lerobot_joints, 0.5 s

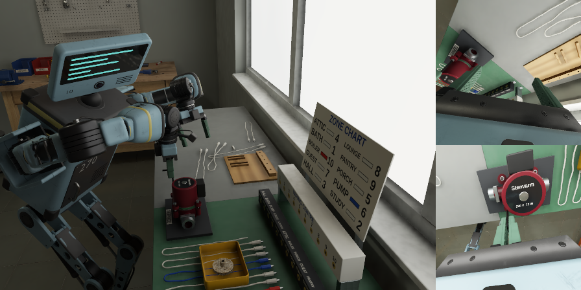R joints 144 19 -100 104 -69 83 49, 446 -36 163, -1 -1 -100, 54 -84 0, 4. L joints 127 54 -73 129 91 -92 51, 446 192 199, 32 -15 -94, 42 91 0, 110. Torso joints 347. Base. Camera 997 -986 737, -33 85 -40, 94 35 -4
{"right_j1.pos": 143.9, "right_j2.pos": 19.2, "right_j3.pos": -100.1, "right_j4.pos": 104.0, "right_j5.pos": -69.4, "right_j6.pos": 83.2, "right_j7.pos": 48.7, "right_grip.pos": 4, "left_j1.pos": 127.2, "left_j2.pos": 54.3, "left_j3.pos": -73.1, "left_j4.pos": 129.5, "left_j5.pos": 90.8, "left_j6.pos": -91.5, "left_j7.pos": 50.6, "left_grip.pos": 100, "t1.pos": 347.0, "forward.pos": 0.0, "left.pos": 0.0, "turn_left.pos": 0.0}

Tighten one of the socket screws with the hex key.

{"right_j1.pos": 150.6, "right_j2.pos": 16.7, "right_j3.pos": -107.7, "right_j4.pos": 103.5, "right_j5.pos": -64.0, "right_j6.pos": 76.3, "right_j7.pos": 113.4, "right_grip.pos": 0, "left_j1.pos": 127.1, "left_j2.pos": 54.3, "left_j3.pos": -73.1, "left_j4.pos": 129.4, "left_j5.pos": 90.7, "left_j6.pos": -91.5, "left_j7.pos": 50.5, "left_grip.pos": 100, "t1.pos": 347.3, "forward.pos": 0.0, "left.pos": -0.1, "turn_left.pos": 0.0}
